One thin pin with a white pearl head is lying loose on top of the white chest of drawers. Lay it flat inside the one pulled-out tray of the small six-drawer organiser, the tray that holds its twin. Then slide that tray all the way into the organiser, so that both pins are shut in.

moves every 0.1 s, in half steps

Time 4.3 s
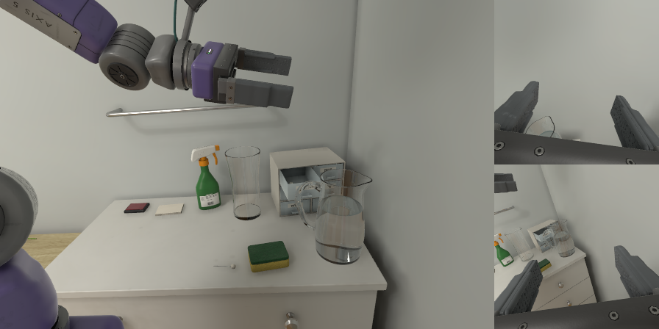C522 R509543250549510587586508450094e455467190 L515508351598520494487534407094e405455322

L500500500500500500460
L493522507497498507460
L480554517495498518460
L471584528491496527500
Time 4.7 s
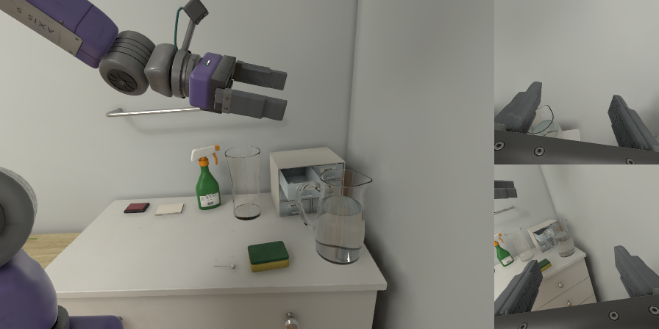C522 R509543250549510587586508450094e455467190 L513515353596528494485531406080e406454323

L468600539489492531465
L467608545488488534500
L464612544488488534500
L464610540487486532500
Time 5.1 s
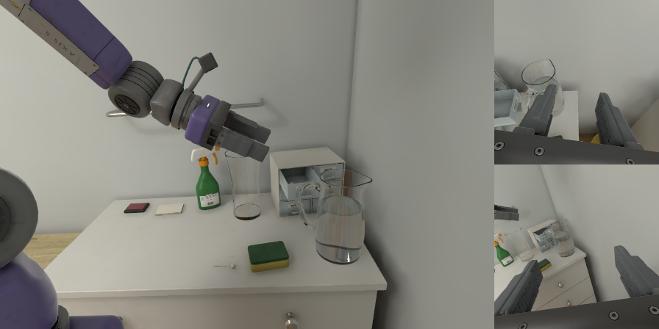C522 R509543250549510587586508450094e455467190 L505538362587549498487518403052e414454330

L464610540489484531500
L462610536489482531500
L460612535489482531500
L460612530489480528500
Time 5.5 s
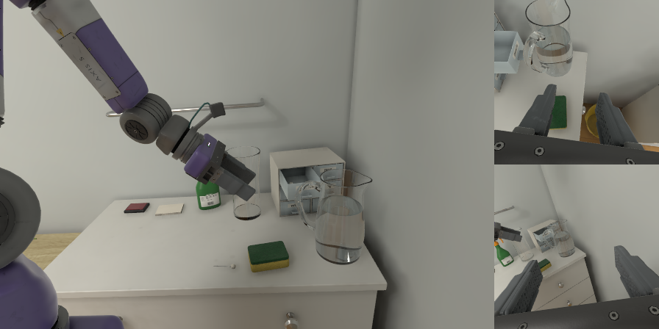C522 R509543250549510587586508450094e455467190 L497562370574567503497508400052e425457340

L460610526489478528500
L456610521489476528500
L453610516491476527500
L455610515493474526500
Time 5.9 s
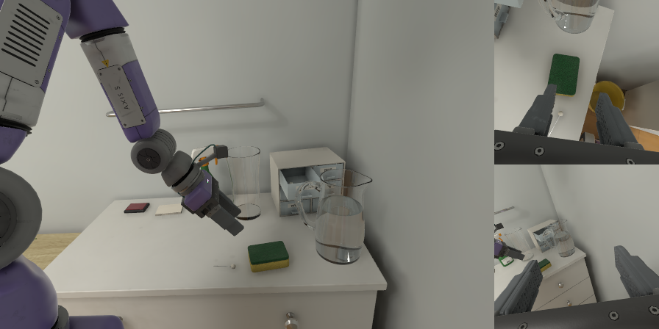C522 R509543250549510587586508450094e455467190 L487586374558581509514501401052e438465353

L458608520493474526500
L465592520492476521500
L473572517494480516500
L483542511499488510500e525530520
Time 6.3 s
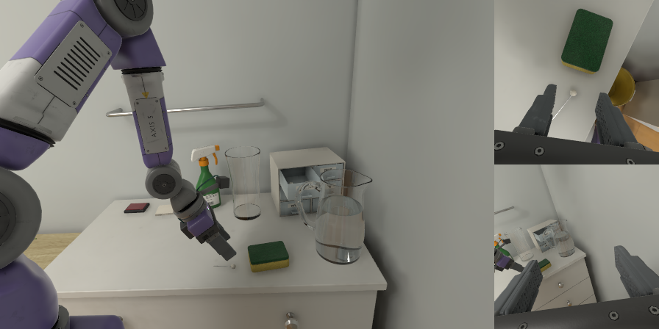C522 R509543250549510587586508450094e455467190 L481604378544589513529499404052e450476363

L493516504500496504500
L498502501
hold
L502500499500500500484
L508512502
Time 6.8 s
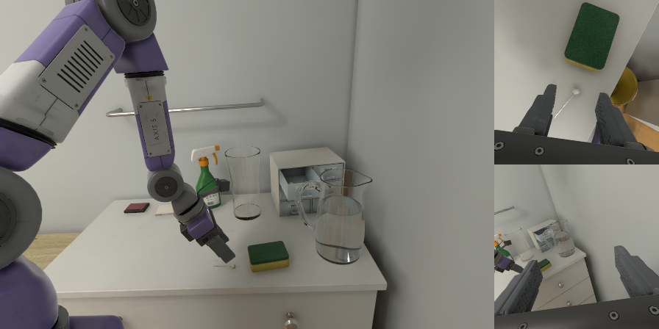C522 R509543250549510587586508450094e455467190 L480605378543589514530500405052e451478364

L517532504
L522544505
L521546503
L514538503
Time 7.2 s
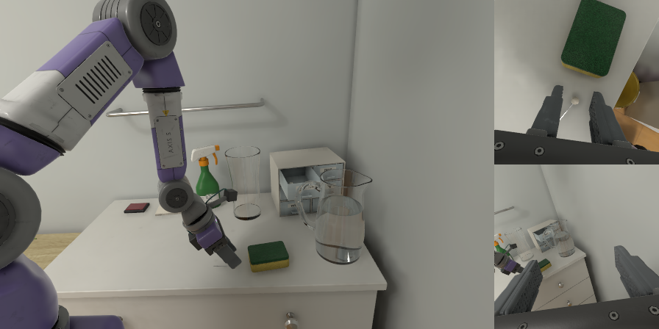C522 R509543250549510587586508450094e455467190 L484613379543589514530500405036e458486367

L508530502
L503520501
hold
L500500500500498500500
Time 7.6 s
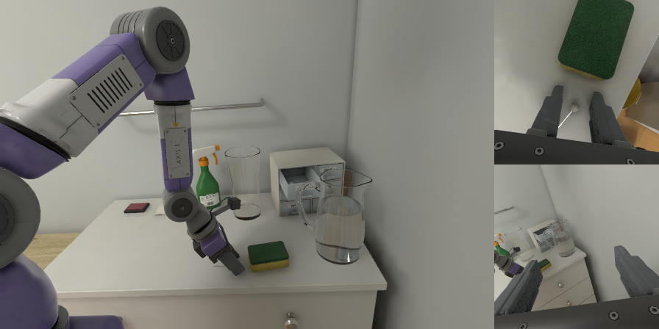C522 R509543250549510587586508450094e455467190 L485618379544589514530500405036e461490369

hold
L500500500500500500464
hold
hold
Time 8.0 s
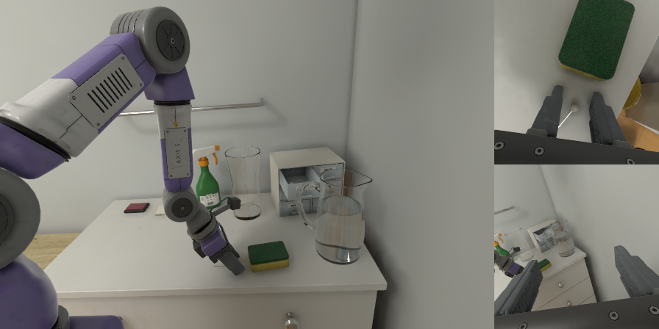C522 R509543250549510587586508450094e455467190 L485617379543589514530500405032e462490369

hold
hold
hold
hold
hold
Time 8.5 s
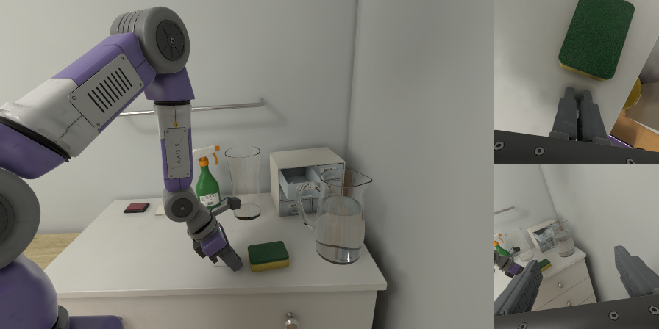C522 R509543250549510587586508450094e455467190 L485617379543589514530500405009e462490369

L501468502
L503434505500496500500
L510414515500488500500
L518410529502480499500
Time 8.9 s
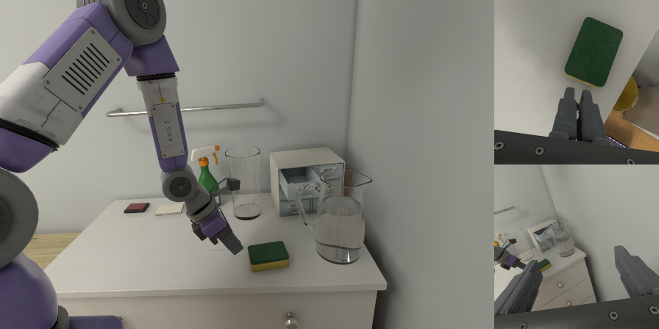C522 R509543250549510587586508450094e455467190 L487604382543589517536500407009e455480364

L529412546503470498500
L537418555503464498500
L540426555503460498500
L542430554503460498500e513470449
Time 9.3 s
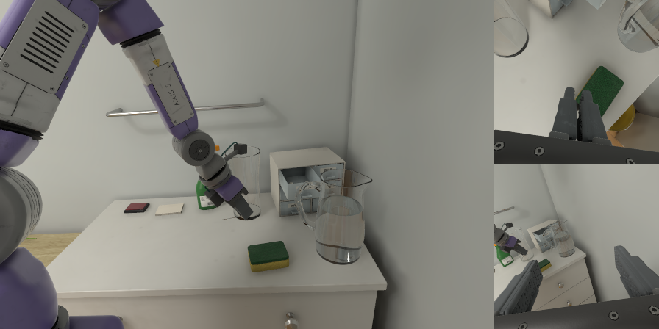C522 R509543250549510587586508450094e455467190 L494587393538588529559501420009e449468354

L541436550503462498500e531478445
L543440546505462497500
L546444542506460498500
L547446541506460498500
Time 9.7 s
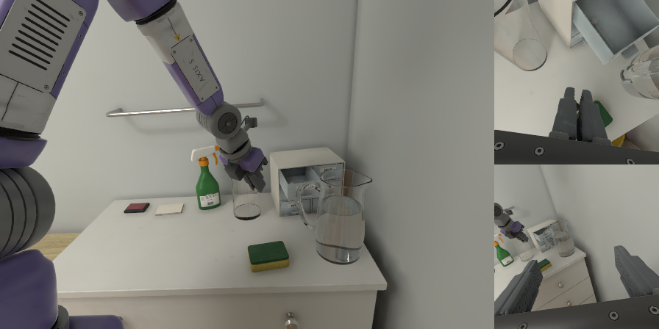C522 R509543250549510586586508450094e455467190 L503574402529586542580502440009e456465342

L551450539505462497500
L551456536503460498500
L553462530503460498500
L554466525506460498500e550526478
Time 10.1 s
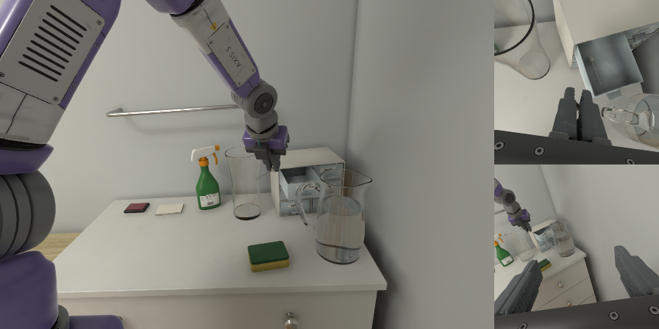C522 R509543250549510586586508450094e455467190 L514565409517585550594502466009e467468334

L556472521506460498500e547530489
L556478521503460498500e547536496
L557484516503462498500e549542502
L557488511505462497500e546548509
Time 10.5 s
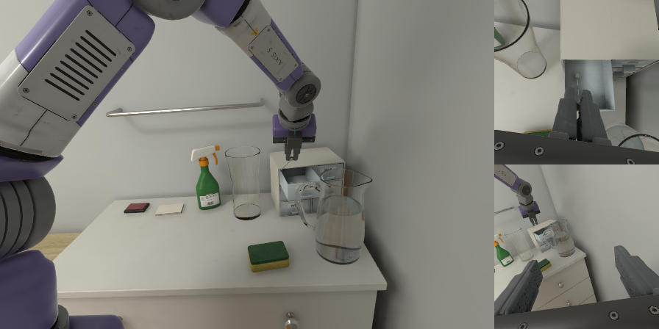C522 R509543250549510586586508450094e455467190 L527560413502583556600501494009e478475333

L549492507503468498500e536544512
L537496505503476498500e527536513
L521498503502488499500
hold
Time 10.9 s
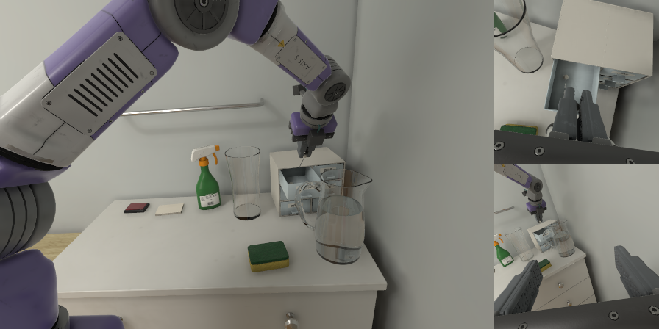C522 R509543250549510587586508450094e455467190 L533559414495582557600500509009e484483335

L500500500499500498500
hold
L499502503
L501514521494496499500e501518528
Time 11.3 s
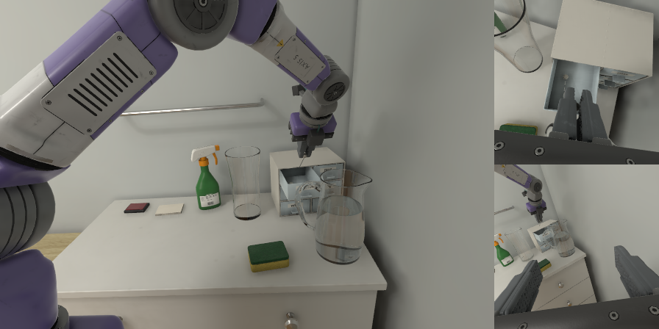C522 R509543250549510587586508450094e455467190 L533560414495582557600500509009e483483335

L502530541487490499500e501538561
L500540557485486498500e500556578
L502544558485486498500e500568578
L501550542489490498500e499562565
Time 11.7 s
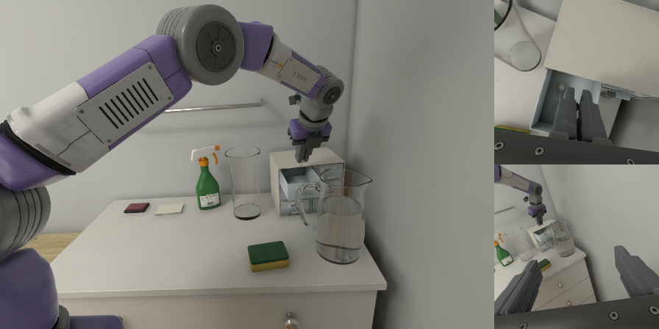C522 R509543250549510587586508450094e455467190 L534568425491588547598500519009e484494350

L500554526493494497500e499548543
L500556512e499536529
L502556503e500528519
L502552499500500500500e501524516
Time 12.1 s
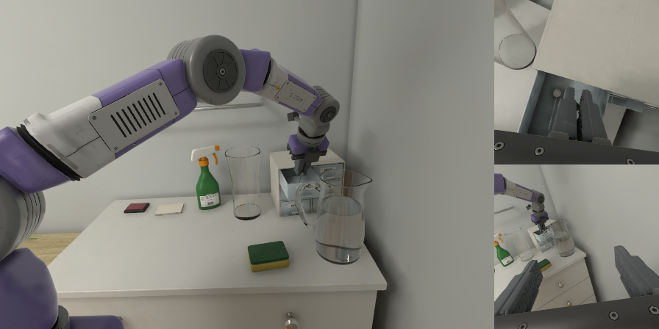C522 R509543250549510587586508450094e455467190 L534580428491589545598500521009e484503357

L500546500e500522514
L500536500e500520512
L502526499e500514507
L500514500
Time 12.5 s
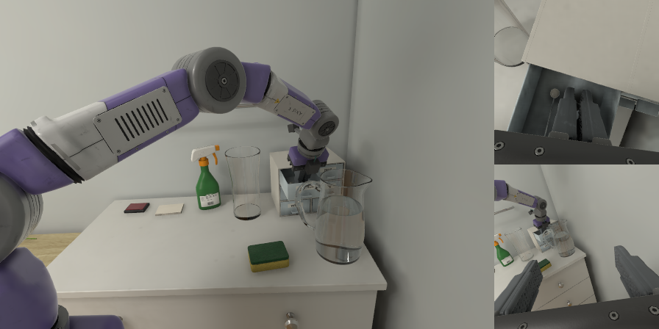C522 R509543250549510587586508450094e455467190 L534587428491589545598500521009e484507359

hold
hold
L500500500500500500510
hold
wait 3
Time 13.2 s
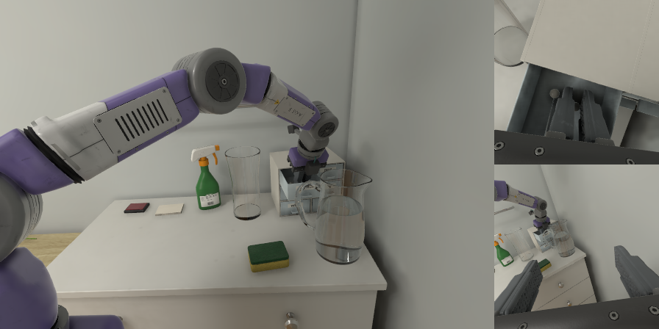C522 R509543250549510587586508450094e455467190 L534588428491589545598500521019e484507360

hold
hold
hold
L500472500e490486504
L499444498e484472505
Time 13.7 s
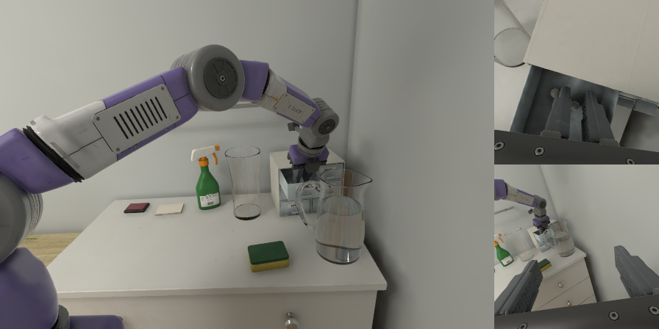C522 R509543250549510587586508450094e455467190 L534584428491589545598500521019e483506360

L498428497500504500500
L496434493500510500500
L490454485500520500500
L484478475500530500500
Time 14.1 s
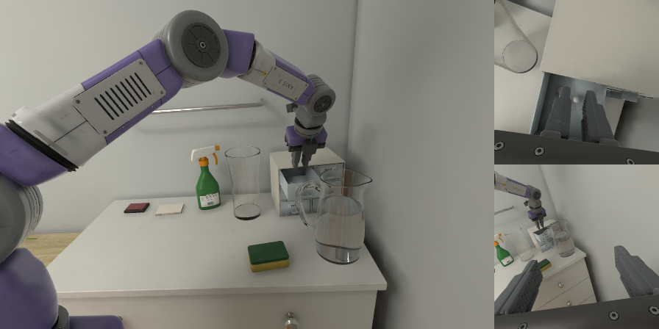C522 R509543250549510587586508450094e455467190 L532572425496589545599500510019e478496359

L481494470500538500500
L481498470500540500500
L481500470500538500500
L481502470500538500500
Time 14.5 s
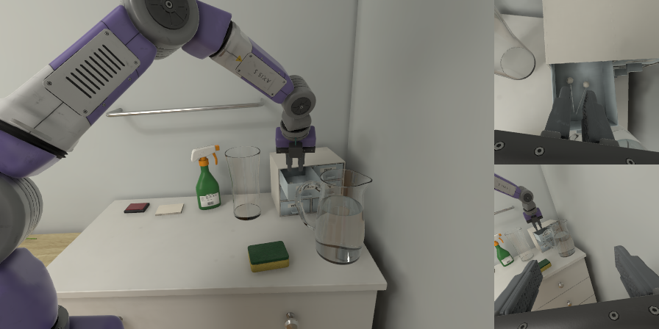C522 R509543250549510587586508450094e455467190 L528572419509589545598500482019e469484358

L480502468500538500500
L480500468500538500500
L480500468500538500500
L480502468500538500500
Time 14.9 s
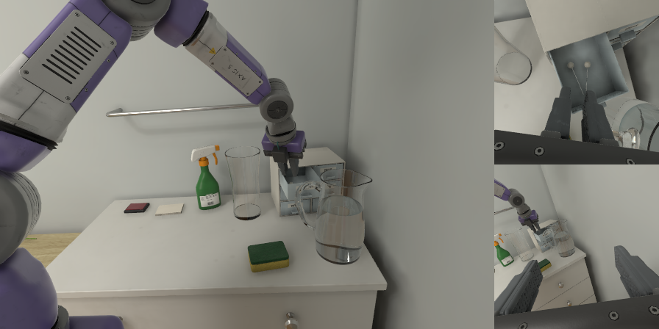C522 R509543250549510587586508450094e455467190 L524572412521588541589500454019e460476357

L481502467500538500500
L481506470500536500500
L483520473500530500500
L488534481500522500500
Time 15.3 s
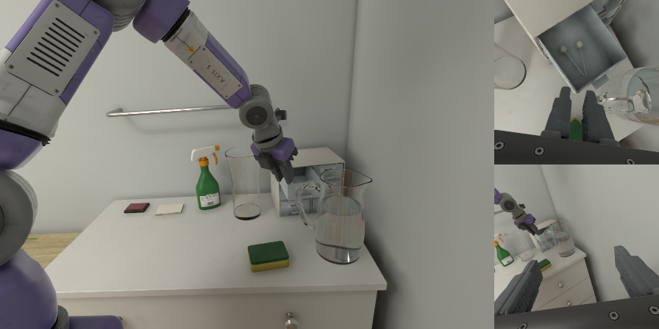C522 R509543250549510587586508450094e455467190 L520575406531588535575500434019e454473357

L495544489500512500500
L499544498
L500528507
L497510518500496500500
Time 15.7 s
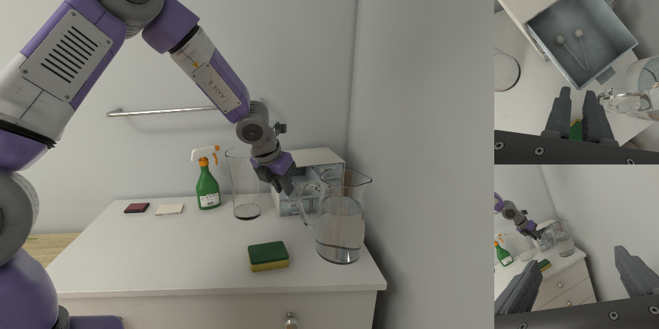C522 R509543250549510587586508450094e455467190 L520582406532588534573500432019e457475358

L497500521500486500500
L498500520500476500500
L500500519502466499500
L500500519502462499500
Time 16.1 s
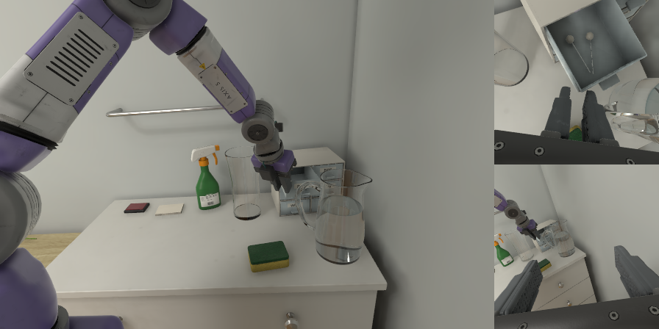C522 R509543250549510587586508450094e455467190 L519582410525588540585500447019e460477357

L500500522502460499500
L498500523502460499500
L501500523503460501500
L502500522503460501500
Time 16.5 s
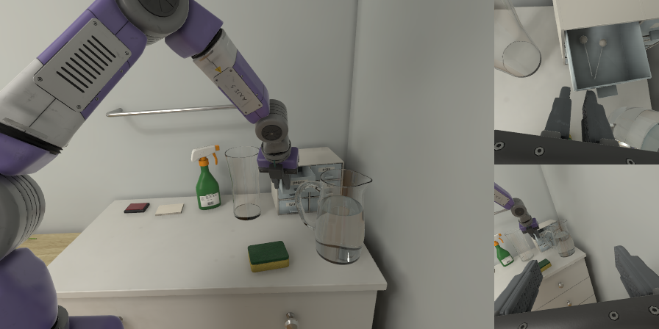C522 R509543250549510587586508450094e455467190 L519582415512588547597500474019e466479355

L502500522502460499500
L501500521502460499500
L501502521503460501500
L502502522503462501500
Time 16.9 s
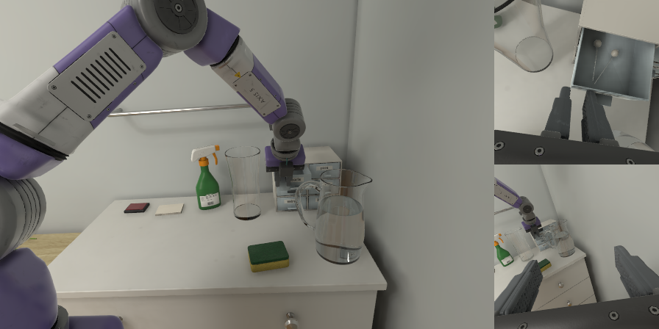C522 R509543250549510587586508450094e455467190 L519582419498587550600500504019e472484355

L502500522502468499500
L501500523500474500500
L499500532500486500500
L495500541
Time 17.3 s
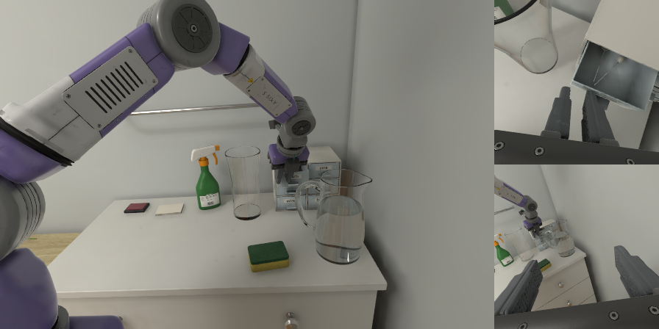C522 R509543250549510587586508450094e455467190 L520582424491587549598500519019e476490357

L494500539
L493500530
L496502517
hold
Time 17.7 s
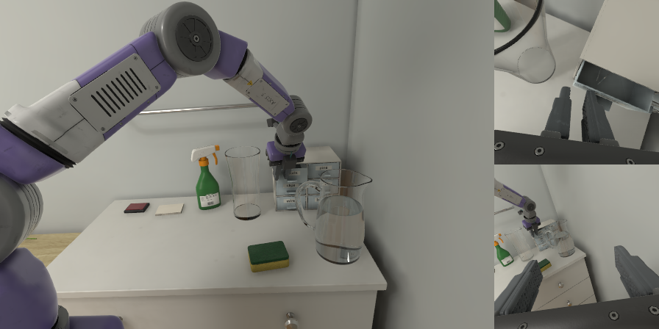C522 R509543250549510587586508450094e455467190 L519582430491587549598500519019e475492359

L499500503
hold
L499500503
L500500512
L500500522
L501500528
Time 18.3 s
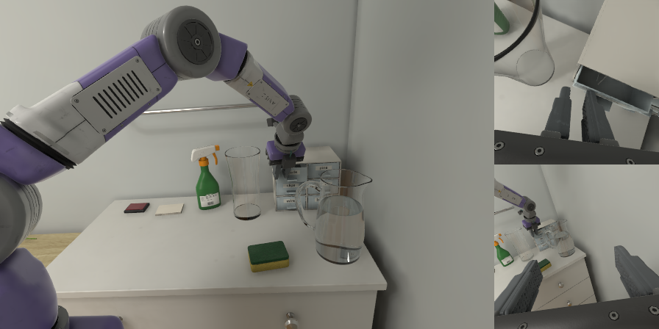C522 R509543250549510587586508450094e455467190 L519582432491587549598500519019e475494361

L499500529
L500500526
L499500524
L501500516
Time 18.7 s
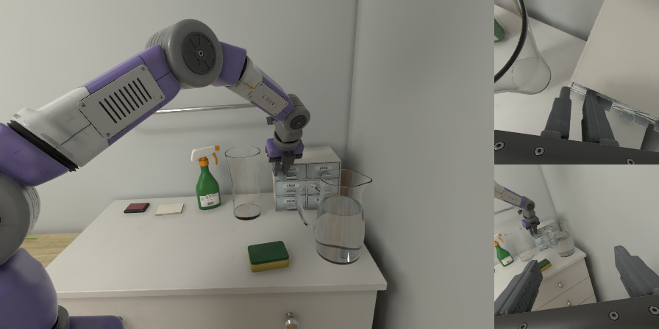C522 R509543250549510587586508450094e455467190 L519582437491587549598500519018e475497363

hold
L498500508
hold
L499498506503498501529
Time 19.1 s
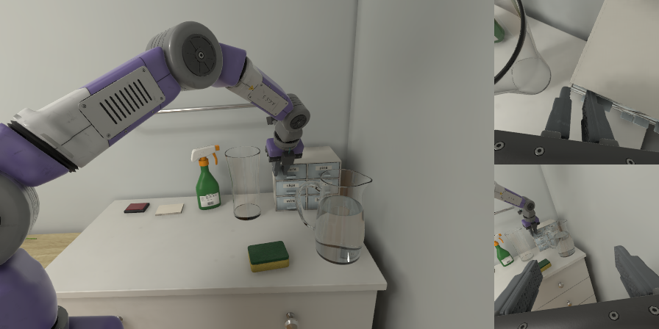C522 R509543250549510587586508450094e455467190 L519582437491587548598500519018e475498364

L500484486
L500470462e498456471
L500450443e490440462
L498438442e482438464
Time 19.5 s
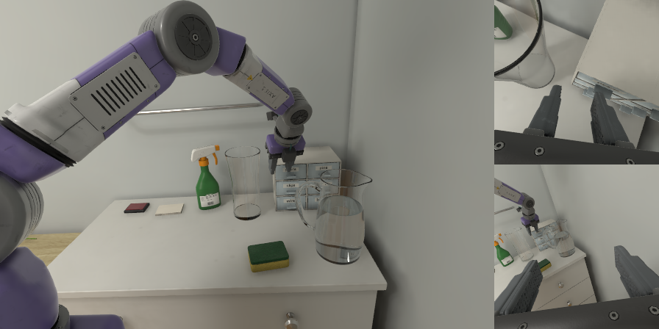C522 R509543250549510587586508450094e455467190 L519576431490586549598500519047e474490359

L499446453e482452471
L498462468
L499482484
L501492494
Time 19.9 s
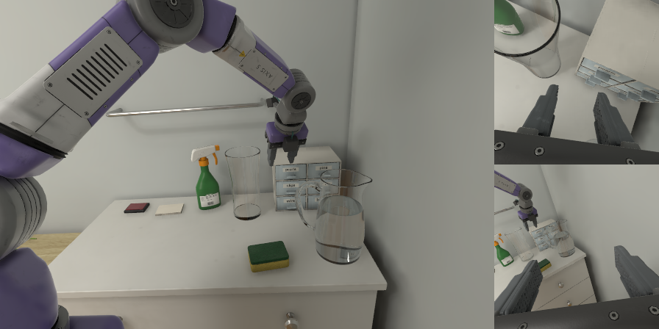C522 R509543250549510587586508450094e455467190 L519567423490586549598500519047e471482354

hold
hold
hold
hold
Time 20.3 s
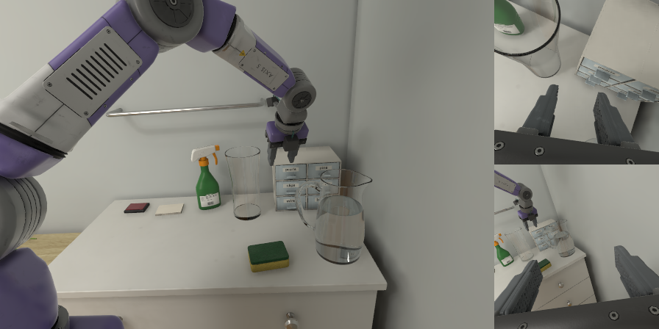C522 R509543250549510587586508450094e455467190 L519567423490586549598500520047e471482354

hold
hold
hold
hold
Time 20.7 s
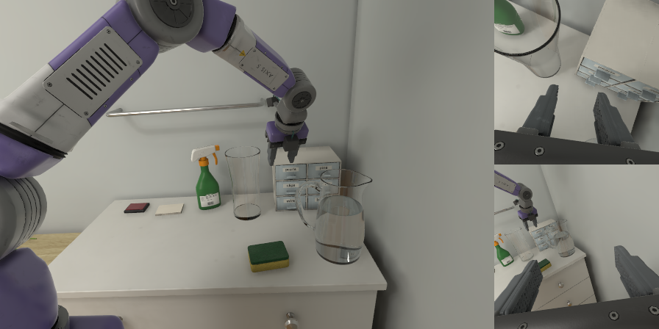C522 R509543250549510587586508450094e455467190 L519567423490586549598500520047e471482354

done
